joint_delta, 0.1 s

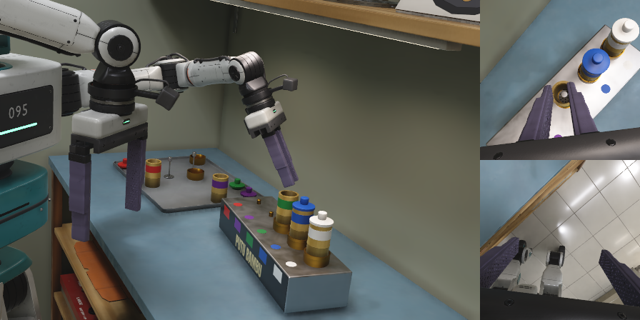R joints 149 19 -135 98 -36 74 -133, 424 -121 260, 0 0 -100, 0 -100 0, 128. L joints 99 69 -84 102 79 -80 37, 553 390 205, 48 4 -88, 7 -100 0, 23. Torso joints 375. Base. Camera 911 -870 637, -34 89 -29, 92 38 9

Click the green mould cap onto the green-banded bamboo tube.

R501500501498501502500500 L522529508489531463462500 T498 B500500500
